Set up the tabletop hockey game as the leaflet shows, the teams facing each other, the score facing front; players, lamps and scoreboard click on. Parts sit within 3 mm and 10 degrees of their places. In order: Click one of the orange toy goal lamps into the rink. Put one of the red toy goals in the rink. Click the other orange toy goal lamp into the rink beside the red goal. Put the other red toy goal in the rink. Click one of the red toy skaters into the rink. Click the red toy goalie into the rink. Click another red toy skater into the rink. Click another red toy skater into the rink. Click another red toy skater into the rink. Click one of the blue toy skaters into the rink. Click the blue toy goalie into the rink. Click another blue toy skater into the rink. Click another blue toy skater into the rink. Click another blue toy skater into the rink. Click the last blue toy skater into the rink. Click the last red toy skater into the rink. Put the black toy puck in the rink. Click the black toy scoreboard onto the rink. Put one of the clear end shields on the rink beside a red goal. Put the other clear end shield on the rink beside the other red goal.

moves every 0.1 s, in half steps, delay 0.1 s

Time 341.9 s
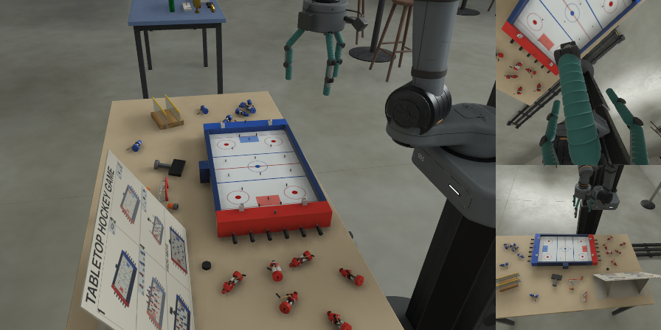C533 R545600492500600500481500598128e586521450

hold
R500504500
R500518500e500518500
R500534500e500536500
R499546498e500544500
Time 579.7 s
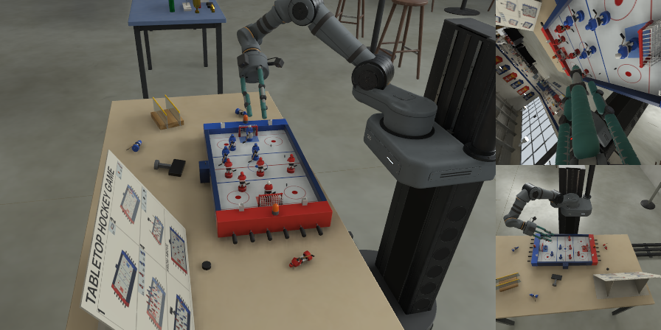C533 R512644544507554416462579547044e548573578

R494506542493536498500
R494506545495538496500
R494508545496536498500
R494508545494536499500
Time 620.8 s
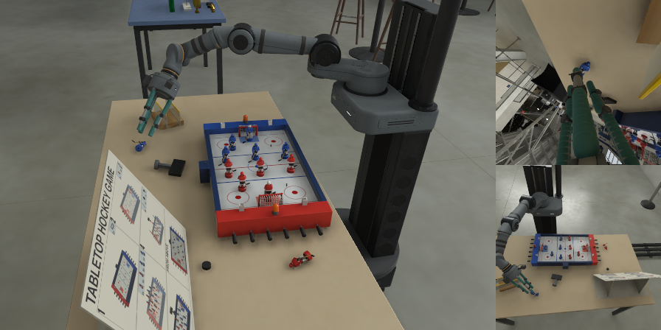C533 R414672560464567435533574558036e497605603

R494530492500500500500
R493526490
R493520490
R497514492
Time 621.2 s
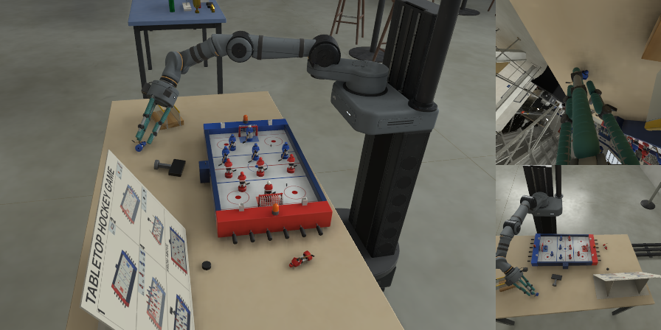C533 R412679558463567435533574558036e496611601

R498508497500500500488
R498504497
hold
R499502498
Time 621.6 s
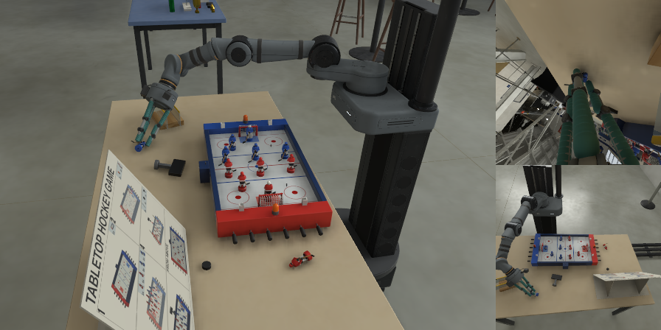C533 R412680557463567435533574558030e495614600

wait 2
R500502500500500500504
hold
R500498500
R500484500
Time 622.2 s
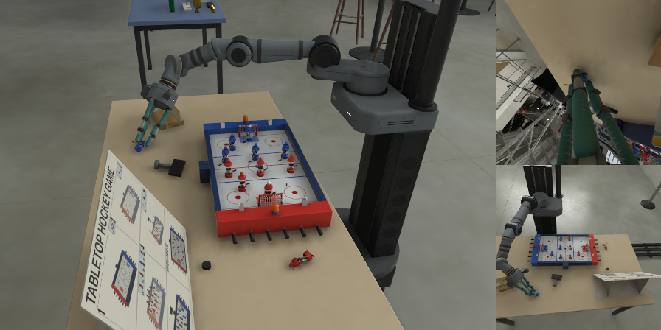C533 R412680557463567435533574558029e495615600

R500470500
R502466499
R502474499
R500486500
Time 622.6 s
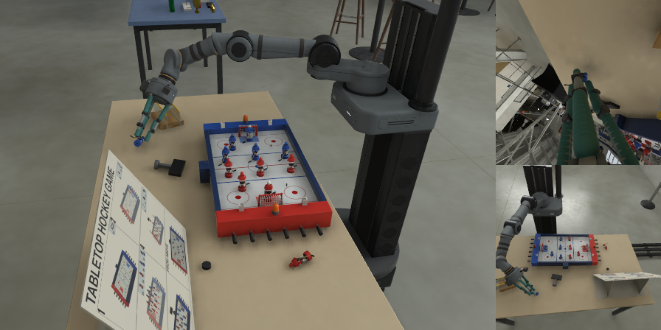C533 R412674557463567436533574558029e496610600

hold
hold
hold
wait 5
R501490492500512500500
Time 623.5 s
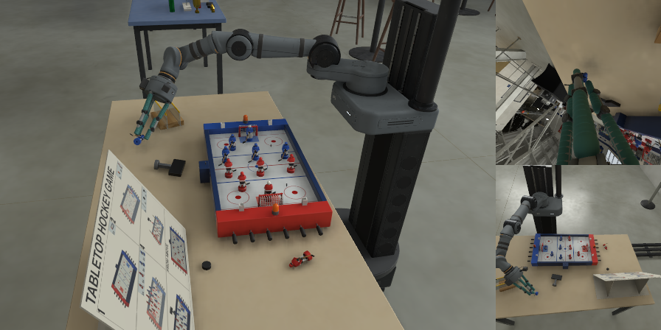C533 R412673557463567435533574558029e496609600

R504482485498526501500
R510480483500532500500
R513486480502532499500e536436481
R512496473502532499500
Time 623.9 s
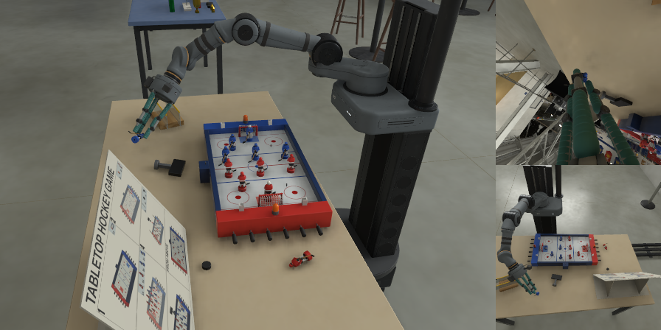C533 R412670554451566443543575551029e500596598

R512502473500534500500
R514506475500534500500
R514512475500534500500
R510516477500534500500
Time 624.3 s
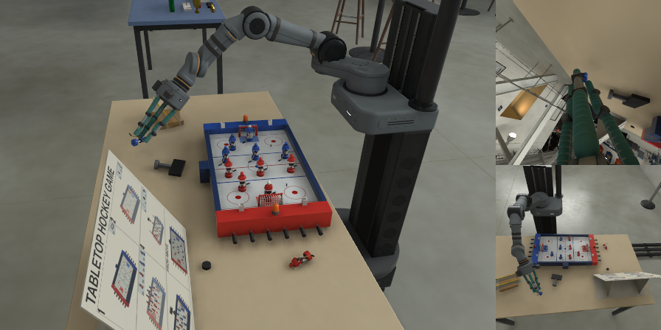C533 R415671548439566457554575538029e507588592

R510520480502532499500
R508522487500528500500
R506526491500524500500
R502524496500516500500
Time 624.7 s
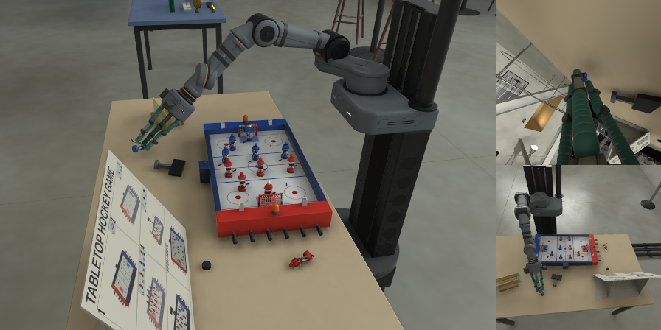C533 R417675545431567472562574525029e513592584

R500522497500508500500
R499516498
R500510500
hold
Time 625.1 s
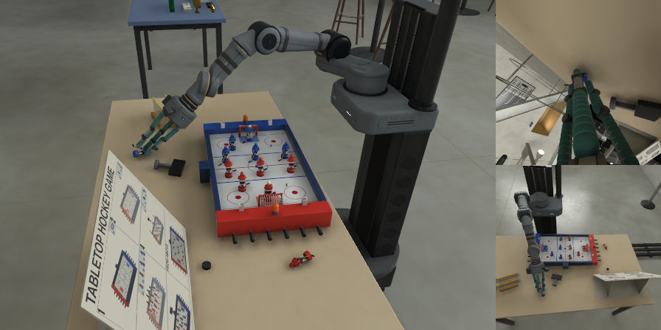C533 R417679544430567476563574521029e514598582

hold
hold
hold
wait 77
R500500500500500500510
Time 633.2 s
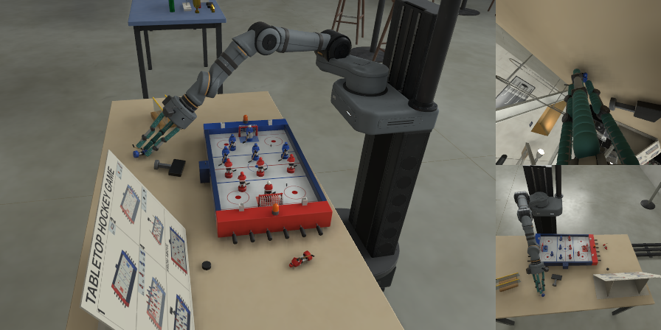C533 R417680544430567476563574521029e514598582

hold
hold
hold
R501498502
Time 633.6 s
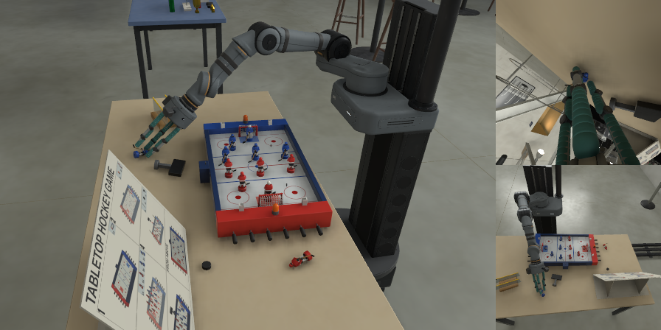C533 R417680544430567476563574521039e514598582

R508482504
R516466505501500502500
R519458506504496502500
R518460507507490502500
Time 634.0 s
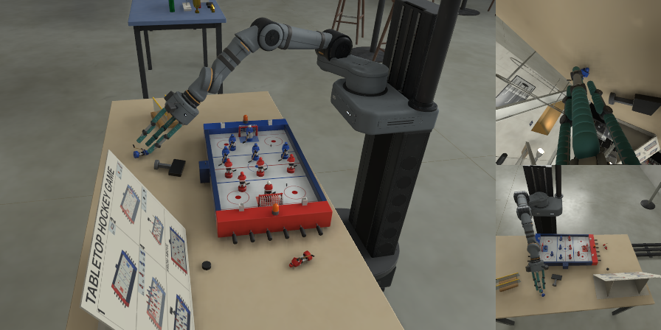C533 R420675545429566476563575522039e517595583

R511470504514484505500
R507480502519478508500
R506486501520474510500
R505488504523472510500
